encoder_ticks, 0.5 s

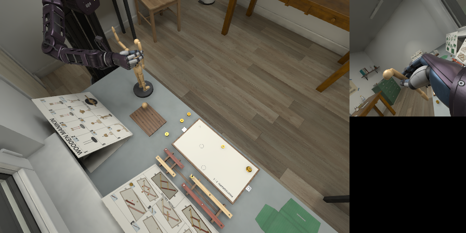R joints 60 55 -48 72 136 -12 12, 683 -297 1086, 56 83 -5, 81 -54 23, 8, tips 12 26 105, 20 46 106, 6 48 105, -9 36 47, -19 35 43. Torso joints 597. Base. Camera 1084 -729 1606, -23 40 -89, 89 46 -2
2730,2676,1507,2869,3590,1910,2187,8,12,26,105,20,46,106,6,48,105,-9,36,47,-19,35,43,597,0,0,2048

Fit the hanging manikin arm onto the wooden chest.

2536,2553,1760,2837,3619,1877,2025,0,14,36,103,18,39,103,5,43,103,-9,36,46,-18,36,43,597,0,0,2048
